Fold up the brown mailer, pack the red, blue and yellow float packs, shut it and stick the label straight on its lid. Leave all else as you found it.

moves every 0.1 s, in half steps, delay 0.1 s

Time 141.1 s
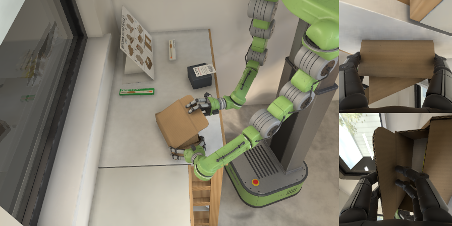C549 R504788503405493469493600498004t519487648i518507645m482506645r482487648e600781590 L499808467473553580405500468126t520579642i518422643m482424643r482580642e580758456

R504498503510500469500t500498499i500505501m500506501r500497499 Lm500531507r500461509
R506494503511502461500t500496499i500508501m500508501r500494499
R506490503515502452500t500496499i500508500m500508500r500495499
R508488503521500441500t500495499i500507500m500507500r500496499
R508484501522498435500t500498499i500503500m500503500r500499500
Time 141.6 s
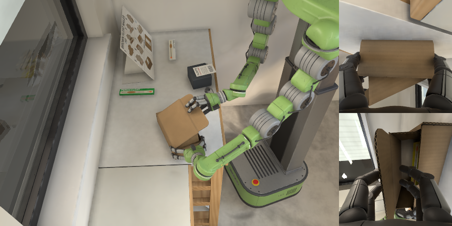C549 R505788504409530472529595509025t519478646i518519646m482519646r482478646e599776588 L499808467474553581405500469126t520579642i518422643m482424643r482579642e580758456

R507482497522498437500t500499500r500499500
R503482496518498444500t500506499i500492498m500492498r500508498
R500484498513498460500t500512497i500484495m500484495r500516495
R498488500508500477500t500515495i500480492m500480492r500521492
R498494500i500486494m500486494r500516494 Li500541508r500462509
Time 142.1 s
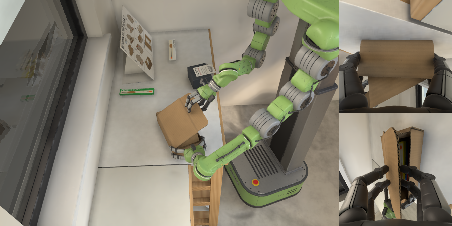C549 R506785504434572478569569523010t519484644i518510643m482510643r482486644e590770573 L500808467474553581405500469126t520579642i518422643m482424643r482579642e580758456

R498496500t500509497i500490496m500489496r500513495
R498496502i500491497m500490497
R496496501500500502500t500507498
R496498499497500506500m500490495r500512495
R496500499495500515500i500490496m500489495
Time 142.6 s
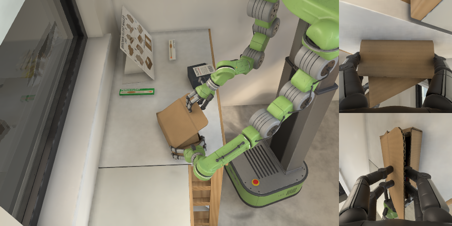C549 R505783504435573479569568523000t519490643i518506642m482506643r482491643e589770572 L500808467474553581405500469126t520579642i518422643m482424643r482579642e580758456

R500504502490500531500r500511496
R502504502488500534500
R500500502491500527500i500491496
R498496500495500515500t500504498i500494497m500492496r500510496
R496494499t500503499i500496498m500495497r500507497
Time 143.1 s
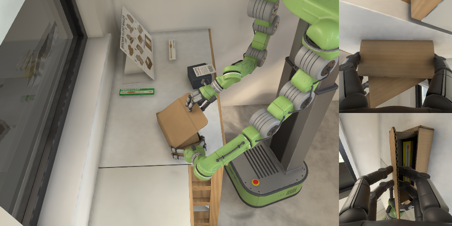C549 R505783504421556474553583517000t519489644i518504642m482505642r482491643e595774580 L500808467474553581405500469126t520579642i518422643m482424643r482579642e580758456

R494494499t500502499i500498499m500497498r500505498
R494492499500500500500t500501500i500499500m500499500r500501500
R496494499500500498500t500499500i500501500m500500501r500499500
R496494499t500498500i500501500m500501500r500498500
R496494499500500498500t500500499m500500499r500500499
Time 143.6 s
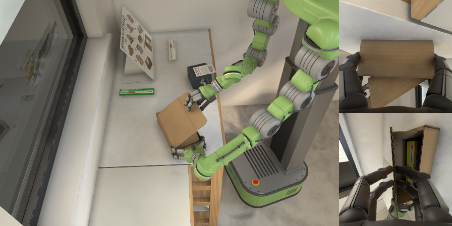C549 R504781503420554474551584517001t519488644i518505642m482506643r482490644e595774579 L500808467474553581405500469126t520579642i518422643m482424643r482579642e580758456

R496496499t500499500m500501500r500499500
R496494499500500498500t500496500i500504500m500504500r500496500
R498494500501500496500t500489502i500514503m500515503r500488502 Lt499476507i500542508m500532507r500463509
R498494500t500493502i500511503m500511503r500493502
R496494499502500498500t500490502i500515503m500514503r500489502
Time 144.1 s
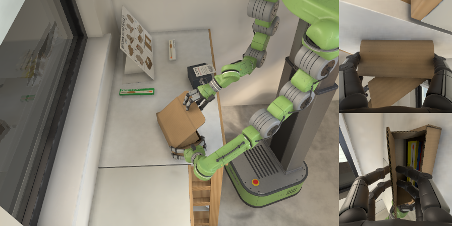C549 R502780503421556474554583517018t519480645i518514644m482515644r482482644e593773577 L500808467474553581405500469126t520579642i518422643m482424643r482579642e580758456

R496494499t500494501r500494502
R498494500500500498500t500491501i500512501m500511501r500491501
R496494499501500492500t500496501i500506501m500506501r500495501
R490496498508500479500t500494500i500508500m500508500r500493500
R486498497512500466500t500497500i500505500m500504500
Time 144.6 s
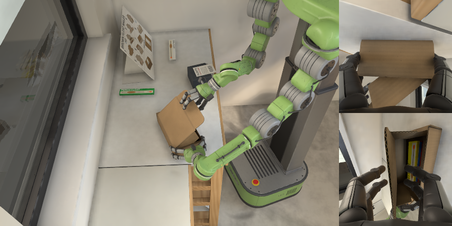C549 R501779502425561475558579519043t519470647i518529646m482529646r482471647e590772573 L500808467474553581405500469126t520579642i518422643m482424643r482579642e580758456

R483500495515500454500t500494500i500507500m500507500r500493500
R481502492518500448500t500497500i500504500m500504500r500496500
R479502492518500444500t500495500i500506500m500506500r500494500
R481506494518500444500i500504500r500496500
R484508497516500448500t500497500i500504500m500504500r500496500 Lt499477507i500543508r500464509
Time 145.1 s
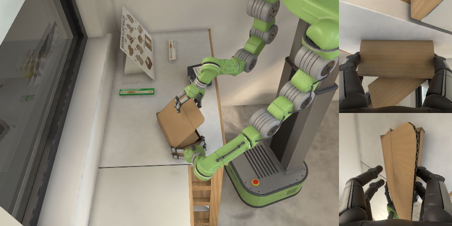C549 R497781501455588486584547528056t519464647i518536646m482536646r482464646e574761558 L500808467474553581405500469126t520579642i518422643m482424643r482579642e580758456

R490508498514500458500t500498500r500498500
R496504499508500477500
hold
R500504502500502500500i500500501
hold
